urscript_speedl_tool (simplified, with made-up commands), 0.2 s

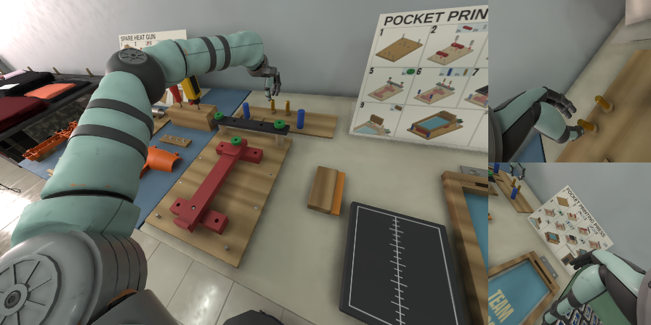R 460 167 89, 0 100 0, 26 0 96, 81, tips 13 -10 103, 18 89 104, 3 90 105. L 49 324 612, 0 100 0, -58 0 -82, 24, tips 13 -21 104, 20 -58 105, 5 -57 105. Base. Head 36 35. Camera 1252, -11 72 68, 99 16 0

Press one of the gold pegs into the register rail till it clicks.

right: speedl(in_tool([0.000, 0.000, 0.000, 0.00, 0.00, 0.00]), a=5)
right: rq_move(0)
right: set_thumb([0.000, 0.000, 0.000])
right: set_index([0.000, 0.000, 0.000])
right: set_middle([0.000, 0.000, 0.000])
left: speedl(in_tool([0.002, 0.002, 0.033, 0.00, 0.00, 0.00]), a=5)
left: rq_move(180)
left: set_thumb([0.000, 0.000, 0.000])
left: set_index([0.000, 0.000, 0.000])
left: set_middle([0.000, 0.000, 0.000])
set_base([0.000, 0.000, 0.00])
set_head([0.00, 0.00])
